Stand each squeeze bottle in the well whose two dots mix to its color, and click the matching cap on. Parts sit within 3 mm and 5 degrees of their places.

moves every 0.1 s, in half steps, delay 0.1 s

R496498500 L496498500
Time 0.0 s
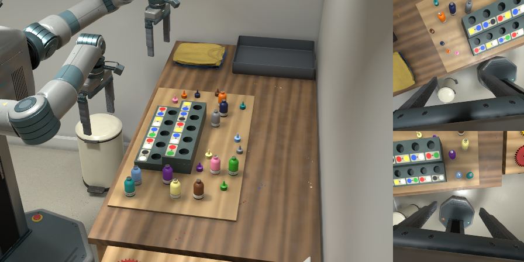C535 R421741610500600500459500409128e396684530 L462739739500600500459500409128e406709790

B505500500
R498498500 B516500500
B530500500
L506500494 B540500500
B542500500
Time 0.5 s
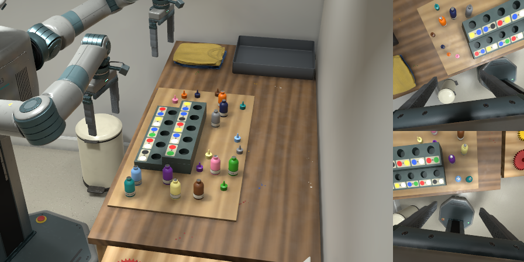C535 R428741607500600500459500409128e402684527 L469739736500600500459500409128e411709788

B535500500
B522500500
hold
hold
hold
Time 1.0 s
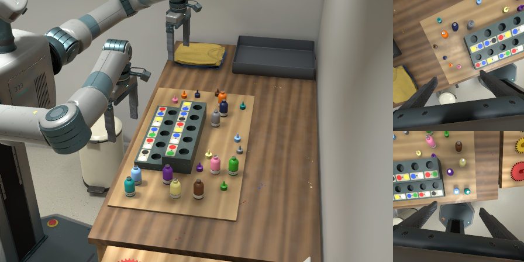C535 R440741602499600500459500409128e416684521 L482739730500600500459500409128e425709782

hold
hold
hold
hold
hold
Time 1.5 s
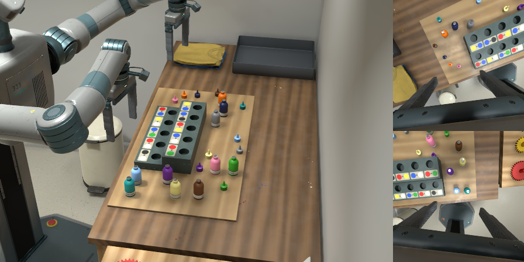C535 R440741602499600500459500409128e415684521 L481739730499600500459500409128e425708782

hold
hold
hold
L506506496
L518514495500502500494
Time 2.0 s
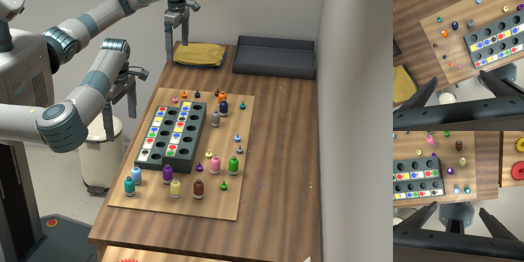C535 R440741602500600500459500409128e415684521 L481739730500600500459500409128e425709782

L541534493
L563550490500504500469
L583568486500506498500
L597578483500508498468
L605584484500510498500
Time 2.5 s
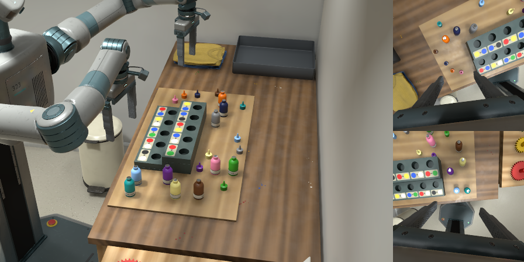C535 R440741602500600500459500409128e415684521 L492748728499600500457499410077e428704780

L607586484500510498493
L607586484500510496500e570448443
L607586484500510496500e577460435
L601580483500508496500
L591574483500506496500
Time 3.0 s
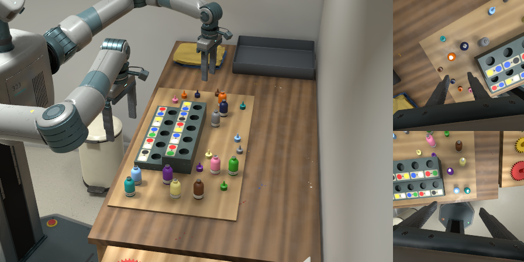C535 R440741602500600500459500409128e415684522 L516767725499600500451500413055e443692768

L571556485500504496500e561478438
L549540489e546482451
L527520494e526486470
hold
hold
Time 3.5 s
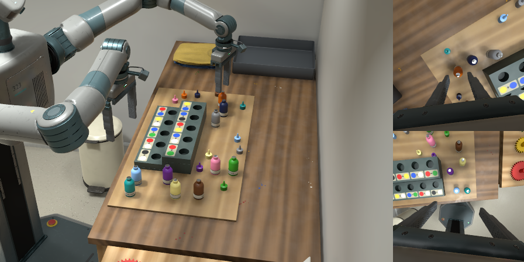C535 R440741602500600500459500409128e415684522 L526776723500600501449500414055e451688760

hold
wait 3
L496494500
L496492500
hold
hold
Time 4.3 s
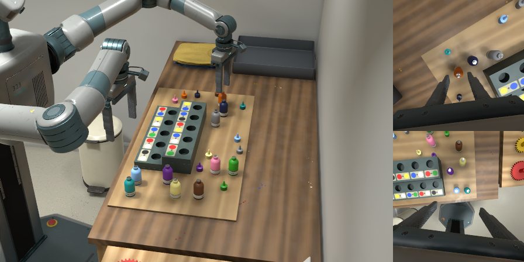C535 R440741602500600500459500409128e415684521 L526776723500600500449500414055e451688759

L496496498
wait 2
L496510500
L496526500e511500489
L496554500e517504483
L498574500e524498474
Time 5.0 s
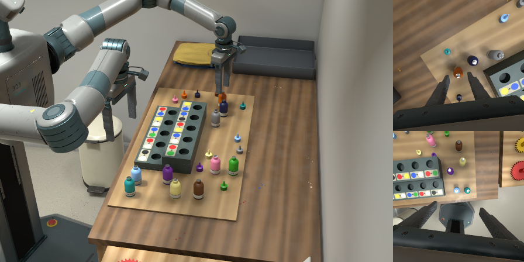C535 R440741602500600500459500409128e415684521 L526778723500600500449500414055e451688759

L498572500e526498472
L498558500e522500476
L498532500e513502485
L496514500498502500500e509504491
hold
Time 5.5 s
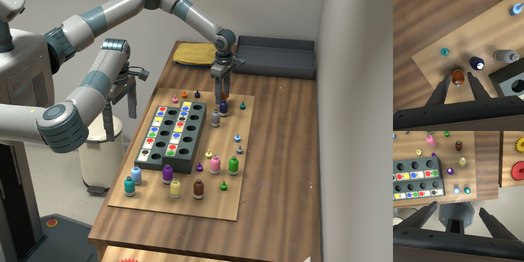C535 R440741602500600500459500409128e415684521 L526790723500600500449500414055e454688756

L496498500500500500477
hold
hold
L498496498500500500497
hold
hold
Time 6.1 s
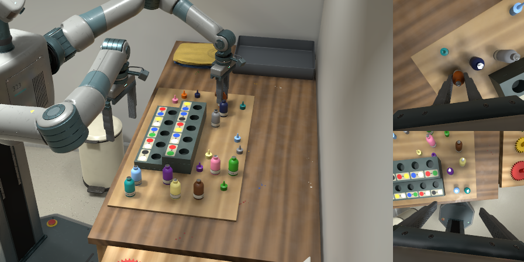C535 R440741602500600500459500409128e415684522 L526791723500600500449500414033e455688755

L496496500500500500496
L496496500500500500508
hold
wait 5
R493498489500502500500 L496484498
R487498479500504500500 L496468496
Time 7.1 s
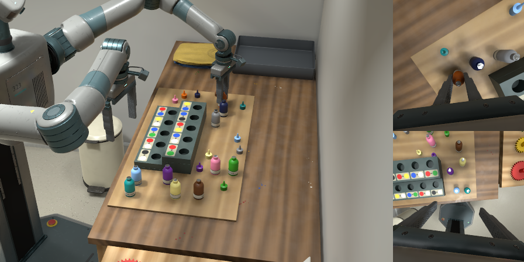C535 R440741602500600500459500409128e415684522 L526791723500600500449500414033e455688755

R477498456500510500500 L493436489
R469498436500514500500 L486410477
R460498415500520500500 L473392454
R455498405500522500500 L461392429
R451498398500524500500e426506412 L451412406
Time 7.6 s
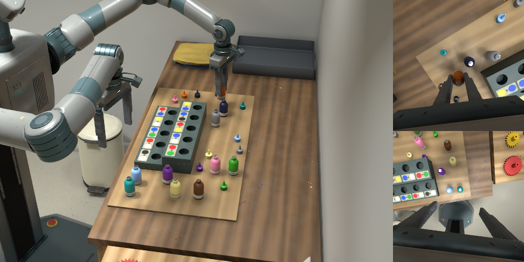C535 R435741591500600500452500412128e410685513 L524777719500600500449500414033e452683757

R451500396500524500500e418506412 L442436390
R451500394500526500500 L435464377
R451500394500526500500 L431484371
R451498394500526500500 L431498369e528470448
R449498394498524502500 L431506369
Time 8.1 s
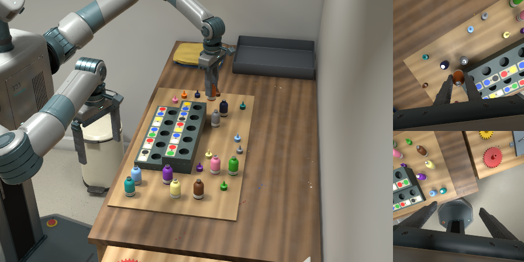C535 R426741571500600501437501422128e393686495 L512767696500600501449501414033e452673752

R449498394498524502500 L431510369
R449498396498524502500e394512436 L431512371
R451498394500524500500 L433512375
R451498396500524500500 L438512385
R453498402500524500500 L450508410
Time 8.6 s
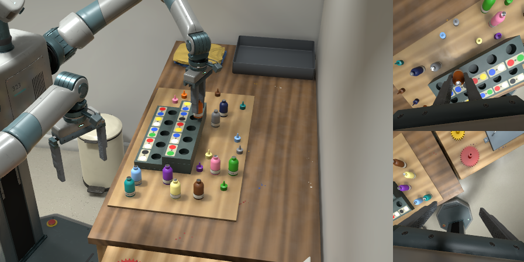C535 R416741549500600500425500434128e372689482 L499769670500600501449501414033e459666738

R458500413498522500500 L464506437
R467498431498516500500 L480502467
R477498454498512500500
R488498475
hold
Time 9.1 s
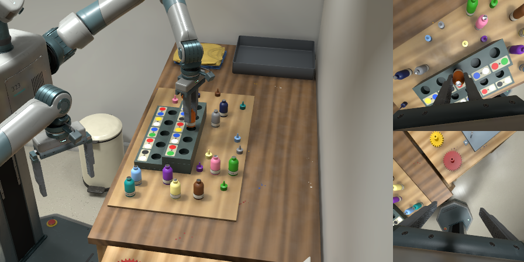C535 R409741534500600500417500444128e353693474 L494770660500600500449500414033e462663728

hold
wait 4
R496496502
L500500502
hold
hold
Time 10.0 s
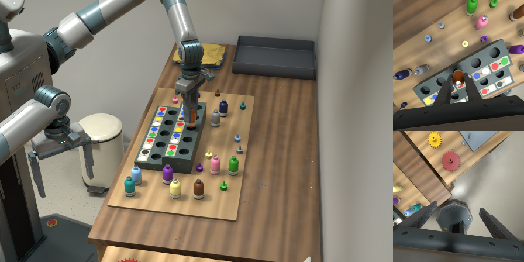C535 R409741533500600500417500445128e352693474 L494770660500600500449500414033e462663728

R498498502 L498498502
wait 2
L498508502
L498518502
L498532502
L498538500
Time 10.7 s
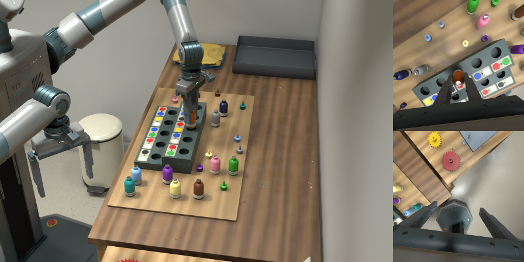C535 R409741533500600500417500445128e352693474 L494772660500600500449500414033e463664728

L498536500
L498530500
L498518500
L498510502500500498516
L498502502
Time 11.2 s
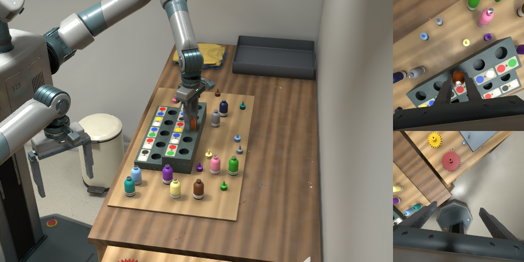C535 R409741533500600500417500445128e352693474 L494779660500600500449500414033e465666726

hold
hold
L498498500
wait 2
L498488500
L498476502
L498450502e487488513
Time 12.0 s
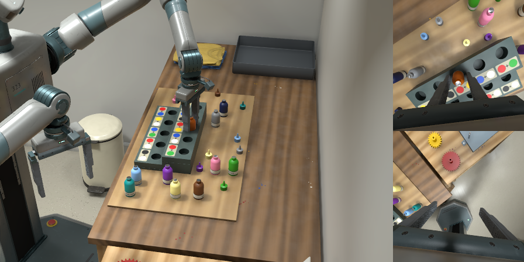C535 R409741533500600500417500445128e352693474 L494779660500600500449500414049e465666727

L498426502500500500503
L498402500
L498384500500500500514
L498376500
L498374502500500500516
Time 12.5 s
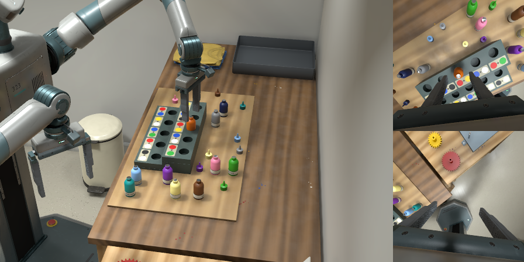C535 R409741534500600500417500445128e352693474 L494765660500600500449500414066e460661730

L496382502
L496396502500500500508
L498420500
L498444500
L498468500
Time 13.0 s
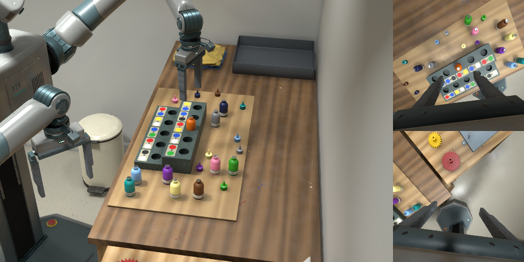C535 R409741533500600500417500445128e352693474 L494742660501600500449500414090e453652732

hold
L498494502
hold
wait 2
L500498504
L501494510
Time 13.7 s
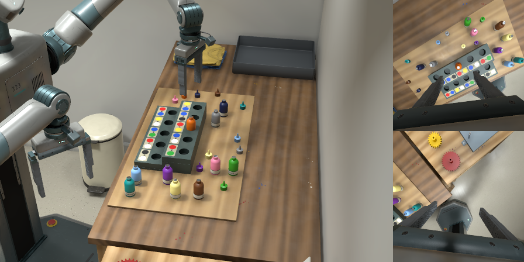C535 R409741533500600500417500445128e352693474 L494738660500600500449500414090e452651732

L507492519500496498500
L510488527500494498500
L514486535500492496500
L517482543500490494500
L520478552500490494500
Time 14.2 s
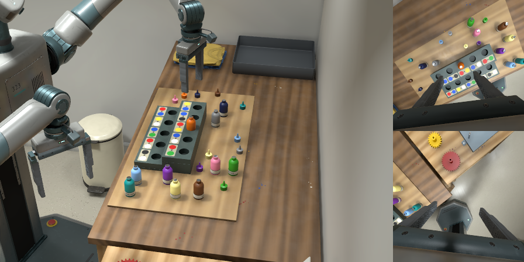C535 R409741533500600500417500445128e352693474 L496737664502600500452501412090e450652736

L522476562501488492500e476496532
L523474570501486492500e471496536
L522474578501484492500e467496540
L522472584501482492500e465502544
L521474592501480492500e463506547
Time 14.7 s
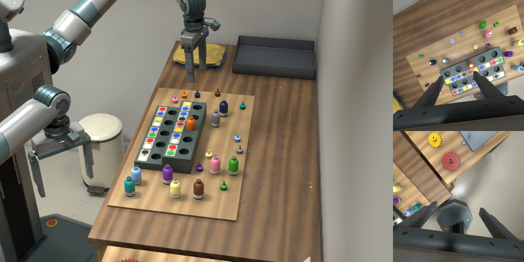C535 R409741533500600500417500445128e352693474 L500733676506600500459503409090e445651743

L521474598501480492500e460510551
L519478604499478492500e458514555
L514480607498478494500e456518557
L510484611498478494500e454524559
L506488613498478494500e454530559
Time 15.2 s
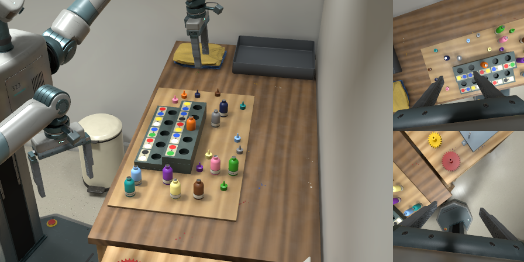C535 R409741534500600500417500445128e352693474 L505728695511599500473503404090e436654755

L504494613496478496500e454534559
L500502612496476496500e456540557
L496510610494476498500e458544555
L494518606494478500500e462554555
L491526600494480502500e464558552
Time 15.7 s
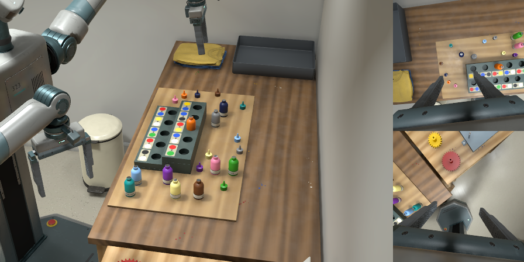C535 R409741534500600500417500445128e352693474 L506728718515599499488501401090e426662768

L489534593494480502500e470566548
L488544583492482503500e473568544
L489550575492484503500e481574539
L489556563492486505500e486574533
L490562551492488505500e494580528
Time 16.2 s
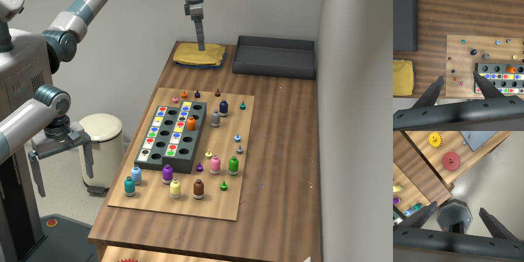C535 R409741534500600500417500445128e352693474 L505735737514599494502494400090e419676778

L493564540491490507500e500582522
L496566526491492507500e507584517
L499568514493496508500e517586509
L502568502493498508500e524586504
L505568492493500508500e530584498
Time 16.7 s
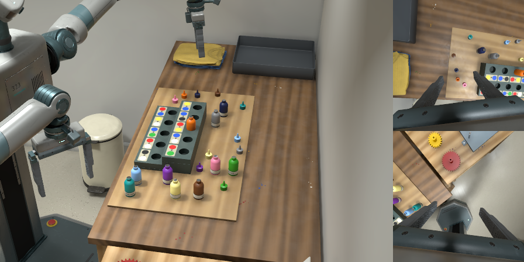C535 R409741534500600500417500445128e352693474 L504750745509599488509487401090e419695783

L509564481493502508500e537580493
L514560471495504508500e541578485
L517554463497506508500e548574479
L519548457498508506500e552568476
L522542451500508506500e554558472
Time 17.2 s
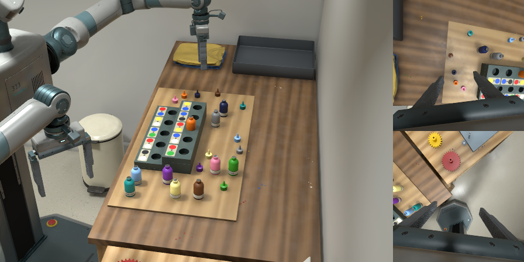C535 R409741534500600500417500445128e352693474 L506761741504599484508484402090e425707782

L524534448500510504500e554550468
L526526444502510504500e559540462
L528520442504512502500e559530460
L528514442504512502500e561524456
L528508444506512500500e559516456
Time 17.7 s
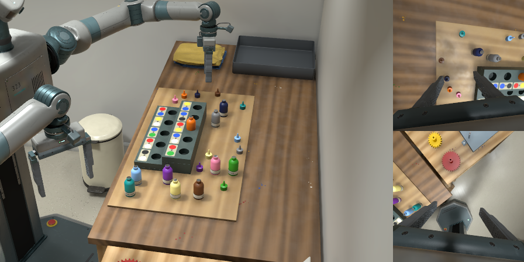C535 R409741534500600500417500445128e352693474 L512769731499599484502484401090e435717775

L528500446506512500500e555514456
L528496448508512499500e553510456
L526492448508512499500e549502457
L526490452508510499500e547500457
L525484456508510499500e545490459
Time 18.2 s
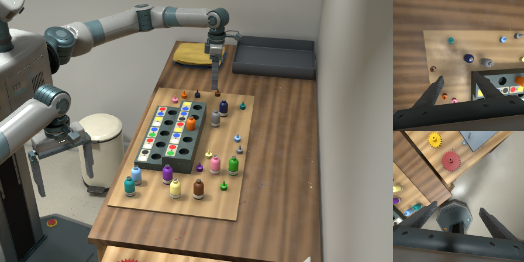C535 R409741534500600500417500445128e352693474 L518770720497599489494489401090e446719767

L523482460508510499500e541490461
L521480463508508497500e539490463
L518480467508508497500e533492466
L516480469508506497500e530488468
L514482475506506496500e526490472
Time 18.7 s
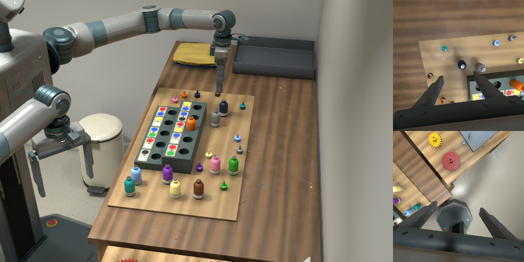C535 R409741534500600500417500445128e352693474 L523767712498600495487494401090e454717760

L514482477506506496500e524490474
L509484483e520488479
L507486486504504498500
L505488490504502498500
L503490492
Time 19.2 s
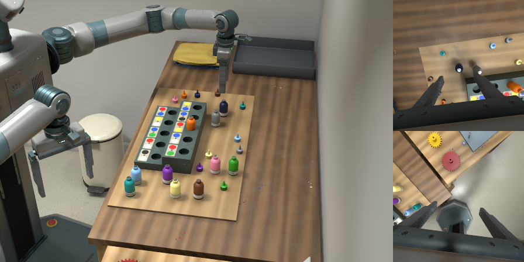C535 R409741534500600500417500445128e352693474 L526764708499600499484499401090e457715756

hold
hold
hold
L498498500
L498498500500500500490
L498506500
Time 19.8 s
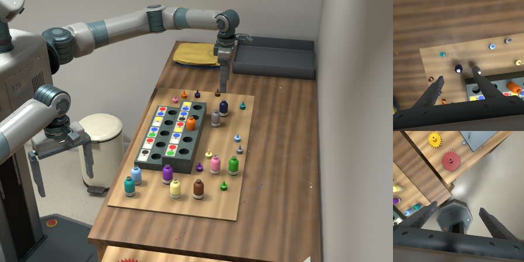C535 R409741534500600500417500445128e352693474 L527763707500600500483500401090e458714755

L498516500500500500475
L498536500
L498558498
L498562498
L498554498
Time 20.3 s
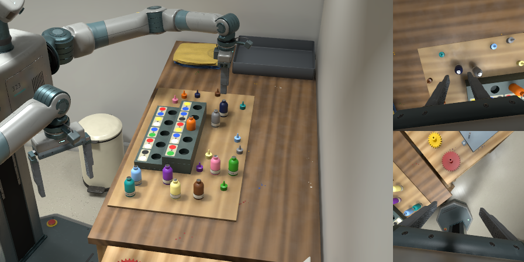C535 R409741534500600500417500445128e352693474 L527768707500600500483500401055e458716755

L498532500
L496516500
hold
hold
hold
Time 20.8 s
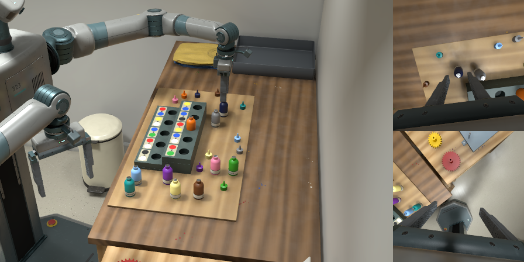C535 R409741534500600500417500445128e352693474 L527776707500600500483500401055e457719755

hold
hold
hold
L498496498
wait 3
L498510500
L498526500
L498552500
L498572500500502498500
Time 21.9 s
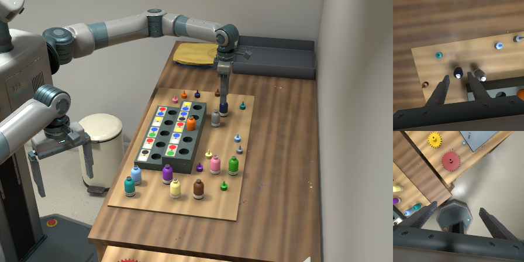C535 R409741534500600500417500445128e352693474 L527778706500600500483500401055e457719755

L498572500
L498558500
L498532500e500506498
hold
L498502500
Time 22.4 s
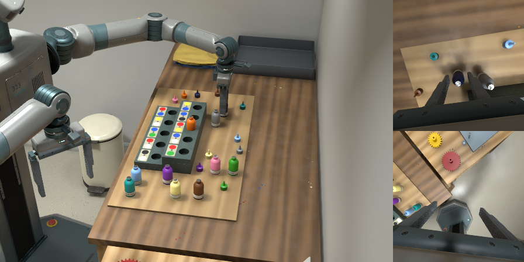C535 R409741534500600500417500445128e352693474 L527790706500600500482500402055e457723755

L498498500500498500476
hold
hold
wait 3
L498486500
L496472498
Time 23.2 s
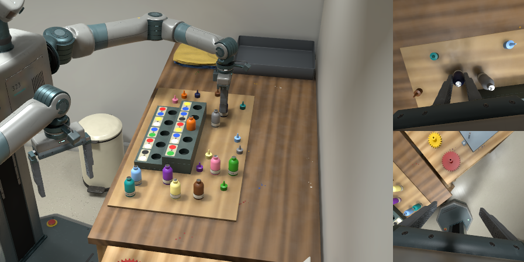C535 R409741534500600500417500445128e352693474 L527791706500600500483500401033e457723755

L492444493
L485422487
L470404472
L453400455
L432420437
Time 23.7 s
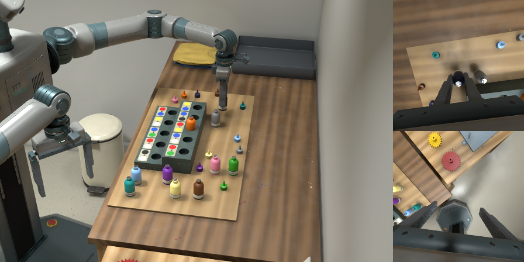C535 R409741534500600500417500445128e352693474 L525780705500600500483500401033e457720756

L419444422
L408472411e509494491
L404490409e511498487
L408500411
L416504420
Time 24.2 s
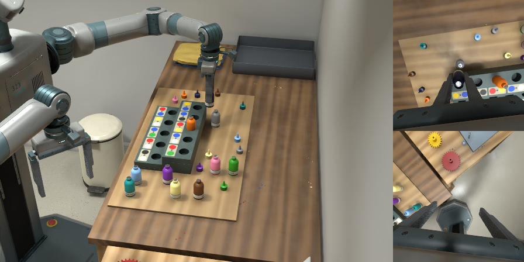C535 R409741534500600500417500445128e352693474 L510769690501600501483501401033e457717755

L434504437
L453504457
L474502476
L487500489
hold
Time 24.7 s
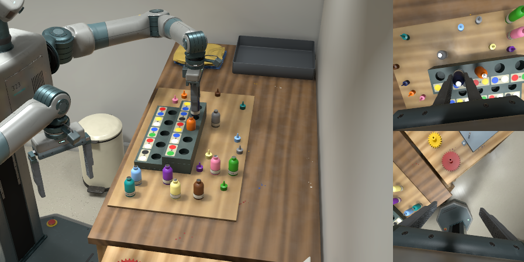C535 R409741533500600500417500445128e352693474 L498770678501600501483501401033e460718752

hold
hold
L498508500
L498518502
L498532502
L498538502
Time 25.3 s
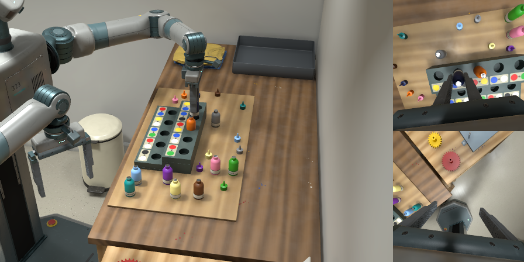C535 R409741534500600500417500445128e352693474 L497772677500600500483500401033e460719752

L498538500
L498530500
L498518500
L498508500500500500515
L498502500
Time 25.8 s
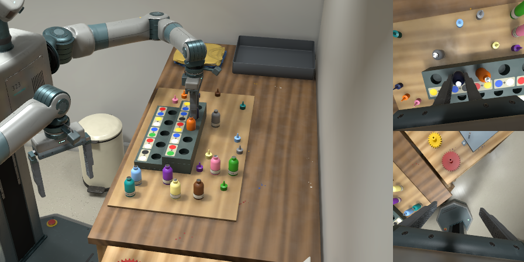C535 R409741534500600500417500445128e352693474 L497779677500600500483500401033e459721753

hold
hold
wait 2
L498486500
L498472500
L498446500
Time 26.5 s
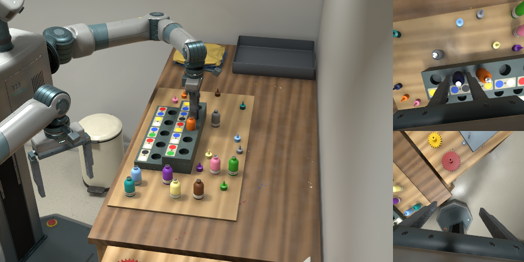C535 R409741534500600500417500445128e352693474 L497779677500600500483500401048e459721753

L498426496
L507420480
L519432461e535474456
Re500498502 L535458430e549486427
L549484407500500500503
